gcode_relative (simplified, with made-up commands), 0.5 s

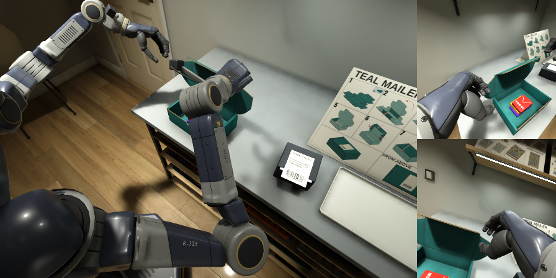R 596 -113 1099, 45 37 -81, 89 -9 45, 26, tips 15 27 124, 21 68 125, 4 67 125, -13 68 121, -27 70 109. L 583 191 1065, -1 -56 -83, -97 20 -12, 27, tips 15 -26 124, 21 -67 126, 4 -68 125, -12 -68 121, -28 -70 109. Base. Camera 184 -419 1505, 43 41 -80, 67 -74 -3

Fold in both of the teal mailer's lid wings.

T1 G91 G1 X58.6 Y-56.4 Z-32.0 A19.4 B19.7 C11.9 S25.6
T2 G91 G1 X59.1 Y-9.9 Z-4.0 A-7.7 B10.9 C18.2 S26.7
